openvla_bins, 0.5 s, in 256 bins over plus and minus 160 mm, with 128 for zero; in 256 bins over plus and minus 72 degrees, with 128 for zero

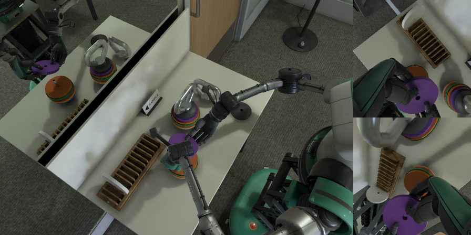R 43 84 1124, -75 64 -16, 4 28 96, 12, tips 15 34 123, 21 62 126, 5 60 125, -13 58 121, -28 58 109. L -5 121 1068, 26 -26 93, 54 -76 -36, 9, tips 14 -35 124, 18 -60 126, 4 -57 125, -13 -56 122, -27 -57 109. Base. Camera 1240, -4 -49 -87

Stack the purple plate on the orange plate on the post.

130 144 154 148 152 120 0 128 127 128 128 128 128 128 128 128 128 128 128 129 128 127 127 155 171 143 145 119 0 128 128 128 128 131 126 128 128 128 128 128 128 128 128 128 128 128 128
